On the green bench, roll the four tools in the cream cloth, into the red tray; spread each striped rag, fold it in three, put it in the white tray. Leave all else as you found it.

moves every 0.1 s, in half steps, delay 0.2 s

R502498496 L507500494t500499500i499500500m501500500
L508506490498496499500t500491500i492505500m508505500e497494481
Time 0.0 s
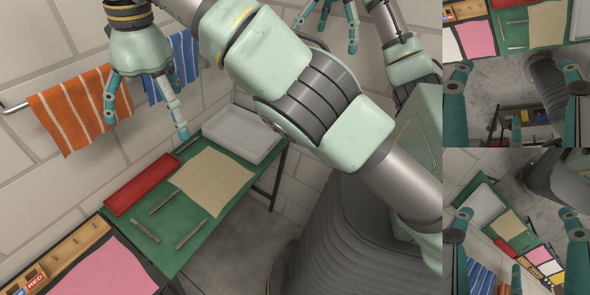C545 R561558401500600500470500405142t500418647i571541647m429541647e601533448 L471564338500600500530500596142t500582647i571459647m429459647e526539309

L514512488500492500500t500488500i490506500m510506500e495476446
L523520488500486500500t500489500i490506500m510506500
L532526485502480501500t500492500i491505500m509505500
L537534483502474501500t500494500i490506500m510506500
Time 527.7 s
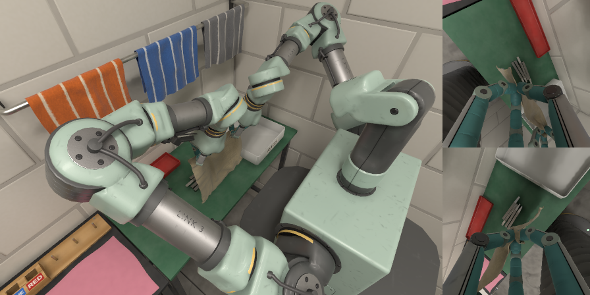C545 R509633401467591525571541443002t500491643i508504643m492504643e573563437 L482627368468591525428459556000t500509643i505497642m495497641e458556301

R491498485 L491498485
R482498475502500501500 L482498475502500501500
R476498468 L476498468
R472498462 L470498463504500502500
R469498461501500503500 L467498460
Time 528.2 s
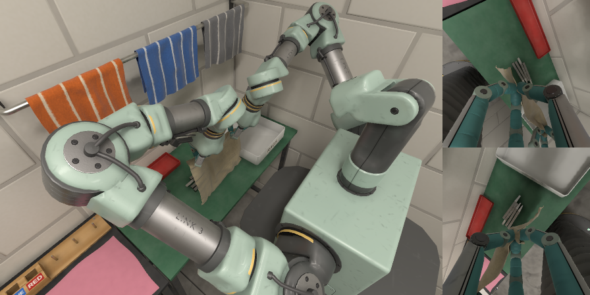C545 R507633399467591526571542444002t500491643i508504643m492504643e568562435 L481627366468591525428459556000t500509643i505497642m495497641e456557297

R466498462e450490468 L466498462501500503500
R465498464503500503500e451490466 L466498462501500503500
R465498466 L467498464
R465498466 L465498466503500503500e490508446
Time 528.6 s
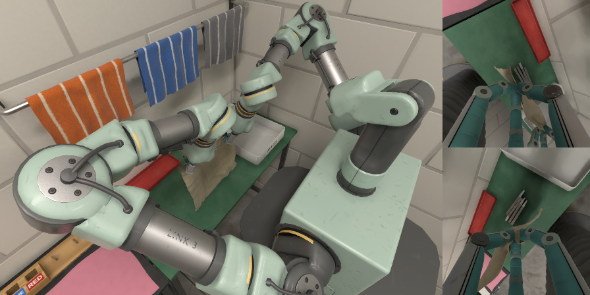C545 R501633393466590526571543444002t500492643i508504643m492504643e560560430 L475627360467591527429458556000t500509643i505497642m495497641e453559288

R466498468501500503500 L466498468
R465498470501500503500 L465498470
R466498473503500503500 L466498473501500503500
R465498474 L465498474
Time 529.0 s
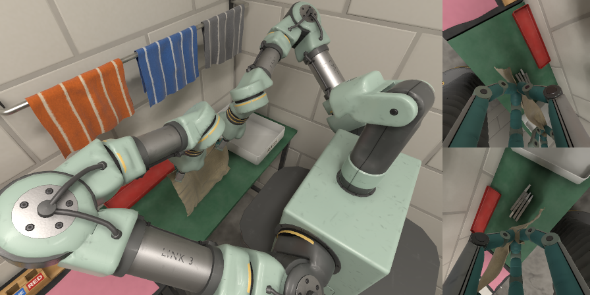C545 R494633387466590527570544444001t500492643i508504643m492504643e552559425 L468627354466590528429456555000t500509643i505497642m495497641e452560279

R467498475 L465498474501500503500
R466498477501500503500 L466498477501500503500
R467498480 L468498478503500503500
R467498480503500503500 L467498480503500503500
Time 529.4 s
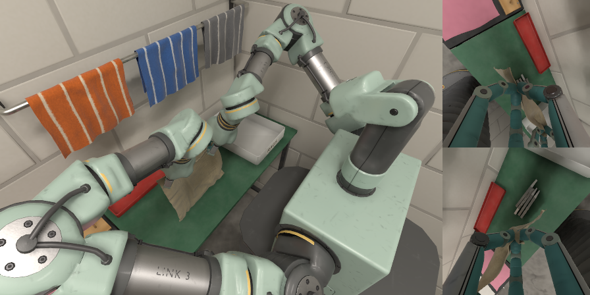C545 R487633382465589529570545445001t500492643i508504643m492504643e546559421 L461627349465589528430455555000t500509643i505497642m495497641e450563271

R467498482502500505500 L467498482502500505500
R466500483504500506500 L466498483504500506500
R462500486505500509500 L462498486505500509500
R459500489507500509500 L460498487507500509500
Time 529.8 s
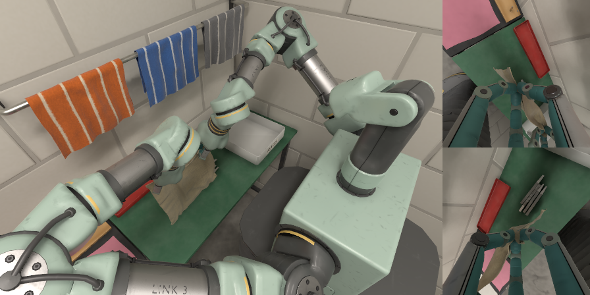C545 R481633379463588530569547445001t500492643i508504643m492504643e541560416 L455627346463588530431453555000t500509643i505497642m495497641e449566265

R456500490507500509500 L456500490507500509500
R455500494507498509500 L453500493507500509500
R454500496507498509500 L453500498505500509500
R454500502507500509500 L452500499507500509500
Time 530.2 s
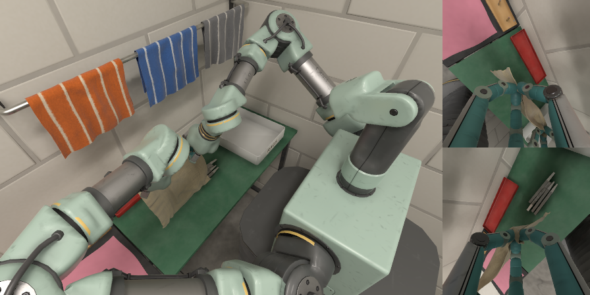C545 R474634378459585533567553447001t500492643i508504643m492504643e536560412 L448628344459585533433447553000t500509643i505497642m495497641e448569259

R455500505507500509500 L455500505507500509500
R455500509507500509500 L456500507507500509500
R459500511507500509500 L460500513507500509500e494512498
R463500517507500509500 L463500517507500509500
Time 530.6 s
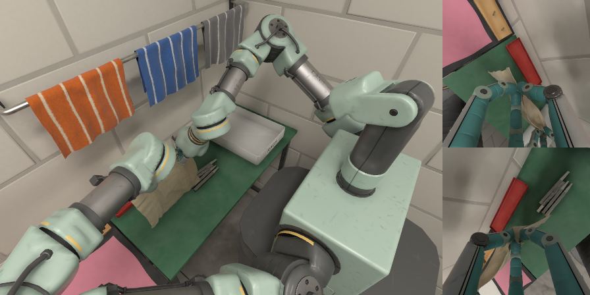C545 R465634378455581536564558450001t500492643i508504643m492504643e532562408 L439628345455581536436442551000t500509643i505497642m495497641e447573256

R466502518507500509500 L464502519509498510500
R467502521507500509500 L467502521509500510500
R467504523509500510500 L467502523509500510500
R466504525508500512500 L467502523509500510500
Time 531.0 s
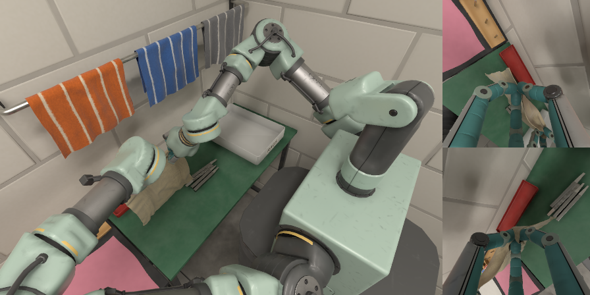C545 R458635381451577540561563452001t500492643i508504643m492504643e530564407 L431629348450577540439437548000t500509643i505497642m495497641e446575256

R466504525508500512500 L466504525509500510500
R467504527508500512500t500523484 L465504526509500510500
R468504525507500509500 L468506525507500509500
R473506523507500509500 L472504525507500509500
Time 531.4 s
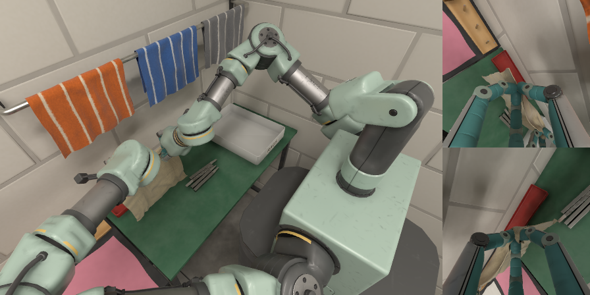C545 R451636385446572543557569455001t500492643i508504643m492504643e528566407 L425630352446572543443431545000t500509643i505497642m495497641e444578258

R477504519506500507500 L478504521505500509500
R485502515504500506500 L484500517506500507500
R492498510e494504498 L492498510
R498498506501500503500
